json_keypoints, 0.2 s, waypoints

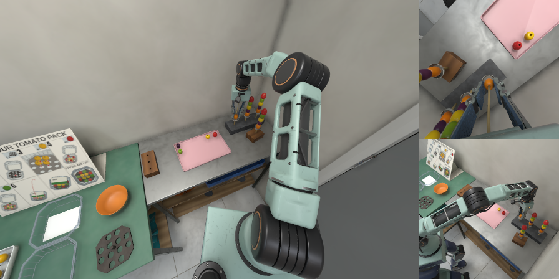R 658 73 126, 0 0 -100, -9 100 0, 25. Camera -5 145 715, 60 8 -79, 14 -99 0
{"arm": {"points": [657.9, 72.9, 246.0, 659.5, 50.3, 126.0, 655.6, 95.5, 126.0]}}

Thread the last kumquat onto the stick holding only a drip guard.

{"arm": {"points": [657.9, 72.8, 241.0, 660.0, 44.9, 121.0, 655.2, 100.5, 121.0]}}
